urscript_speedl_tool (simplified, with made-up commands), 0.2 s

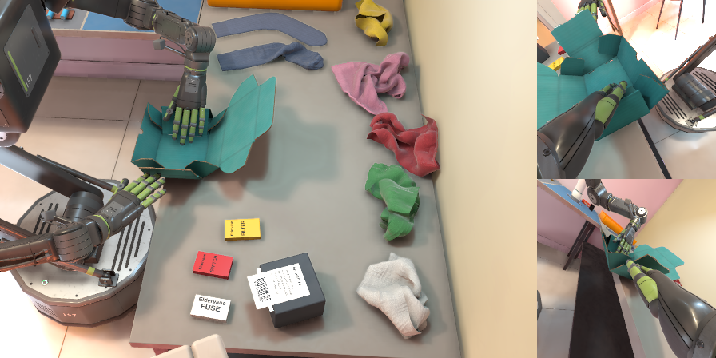R -314 1065 707, 20 92 34, 45 -40 80, 28, tips 55 104 74, 26 142 99, 4 152 104, -18 145 98, -39 123 85. L -233 1078 1060, -20 95 22, 8 -21 97, 30, tips 56 -104 75, 27 -144 97, 4 -154 101, -18 -145 97, -40 -123 85. Base. Camera 1853, 0 79 61, 100 0 0

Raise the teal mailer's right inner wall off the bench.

right: speedl(in_tool([0.018, 0.131, -0.054, 0.12, 0.06, -0.12]), a=5)
right: rq_move(176)
right: set_thumb([0.000, 0.000, 0.000])
right: set_index([0.000, 0.006, 0.000])
right: set_middle([-0.001, 0.005, -0.008])
right: set_ring([0.000, 0.000, 0.000])
right: set_little([0.000, 0.000, 0.000])
left: speedl(in_tool([0.000, 0.000, 0.000, 0.00, 0.00, 0.00]), a=5)
left: rq_move(215)
left: set_thumb([0.000, 0.000, 0.000])
left: set_index([0.000, 0.000, 0.000])
left: set_middle([0.000, 0.005, 0.001])
left: set_ring([0.000, 0.006, 0.004])
left: set_little([0.000, 0.000, 0.000])
set_base([0.000, 0.000, 0.00])
